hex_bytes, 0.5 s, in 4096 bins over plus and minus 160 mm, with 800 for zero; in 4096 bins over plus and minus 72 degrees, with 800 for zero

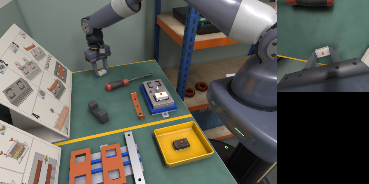R -197 454 715, 0 100 -1, -71 0 -70, 43. Base. Camera 471, -2 64 77, 100 3 0

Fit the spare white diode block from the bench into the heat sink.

8A77DD495801803877B2B800800800
